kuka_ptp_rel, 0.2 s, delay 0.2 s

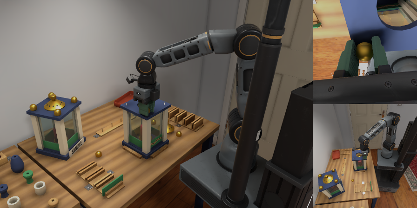R joints -42 1 112 1 67 -154, 330 247 1004, 0 1 -100, 27 -96 -1, 25. Torso joints 414. Base. Camera -392 776 1516, 69 -55 -48, -61 -79 2

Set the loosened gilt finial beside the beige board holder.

PTP_REL {A1 -0.16, A2 -0.42, A3 -0.77, A4 -0.01, A5 1.21, A6 1.80}
GRIP(0.0)
